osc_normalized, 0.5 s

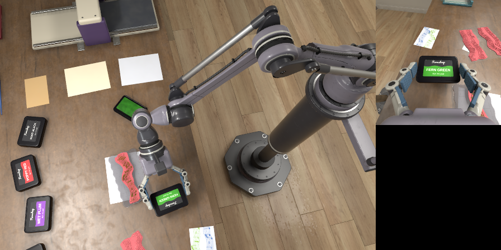R 535 180 50, -12 81 -58, 99 15 0, 95. Camera 544 282 879, -12 -34 -93, -97 23 4

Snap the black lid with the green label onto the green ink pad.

[0.151, -0.623, 0.037, 0.001, -0.001, -0.534, -0.60]
